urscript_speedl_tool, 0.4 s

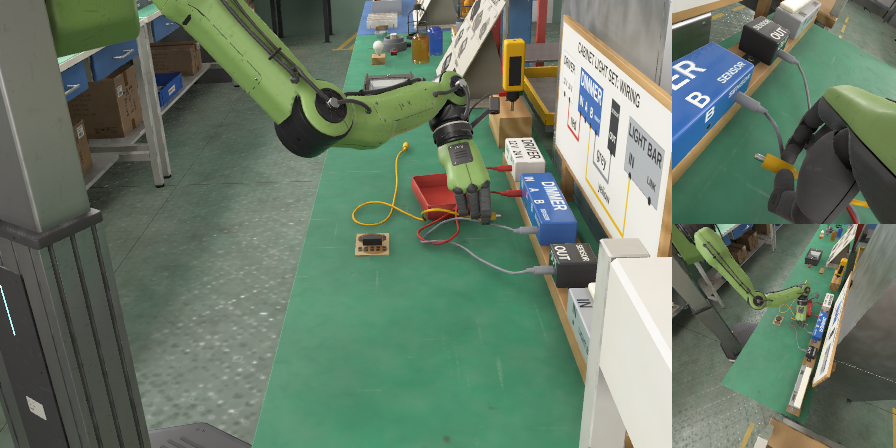R 211 519 1094, 19 98 -2, -1 -2 -100, 0, tips 17 36 106, 19 56 108, 7 45 63, -10 43 55. Base. Camera 553, -3 42 91, 100 6 0

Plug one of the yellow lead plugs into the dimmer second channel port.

speedl(in_tool([0.022, -0.001, 0.012, -0.01, -0.03, 0.11]), a=5)
rq_move(255)
set_thumb([0.005, 0.003, -0.005])
set_index([0.000, -0.002, 0.003])
set_middle([0.000, 0.000, 0.000])
set_ring([0.000, 0.000, 0.000])
set_base([0.000, 0.000, 0.000])
